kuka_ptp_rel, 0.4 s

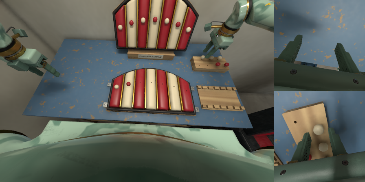R joints 102 47 -105 67 -111 93 -98, 596 -383 75, 0 0 -100, 100 -1 0, 36. L joints 83 89 -74 123 124 -108 68, 376 419 126, 0 0 -100, 0 -100 0, 68. Torso joints 267. Base. Head 3 66. Camera 155 3 472, 41 2 -91, 5 -100 0

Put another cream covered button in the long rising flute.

R: PTP_REL {A1 -1.55, A2 -0.13, A3 0.01, A4 0.24, A5 -0.31, A6 -1.67, A7 0.73}
